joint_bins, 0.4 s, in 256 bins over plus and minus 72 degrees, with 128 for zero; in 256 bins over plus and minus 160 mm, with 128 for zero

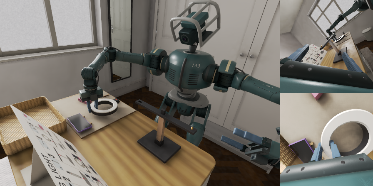R joints 105 54 -109 83 -81 84 142, 520 -351 845, 1 0 -100, -91 42 -1, 26. L joints 87 70 -105 75 15 82 -162, 483 300 965, 9 -98 16, -59 -18 -79, 110. Torso joints 260. Base. Camera 1015 248 1334, -76 -46 -45, -54 84 4

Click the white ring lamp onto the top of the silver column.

130 128 129 128 129 131 128 31 128 128 128 128 128 128 128 255 128 128 128 128
